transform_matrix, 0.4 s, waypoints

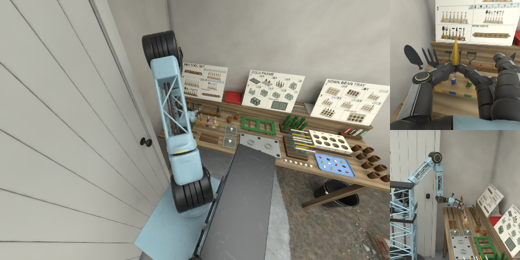R 396 -584 177, 39 -88 -26, -92 -38 -9, 1, tips 0 -13 176, 30 95 177, 0 11 178, -30 104 173. Base. Head -63 49. Camera -25 133 873, 30 -59 -75, -89 -45 0
matrix: 0.020 -0.921 0.388 0.396 -0.279 -0.378 -0.883 -0.584 0.960 -0.091 -0.264 0.177; gripper: 0.001; thumb: 0.000 -0.013 0.176; index: 0.030 0.095 0.177; middle: 0.000 0.011 0.178; ring: -0.030 0.104 0.173
base: 0.000 0.000 0.000
head: -1.100 0.851

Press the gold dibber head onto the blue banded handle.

matrix: -0.027 -0.917 0.398 0.414 0.007 -0.399 -0.917 -0.600 1.000 -0.022 0.017 0.177; gripper: 0.000; thumb: 0.000 -0.004 0.172; index: 0.030 0.095 0.176; middle: 0.000 -0.005 0.171; ring: -0.030 0.108 0.170
head: -1.098 0.851
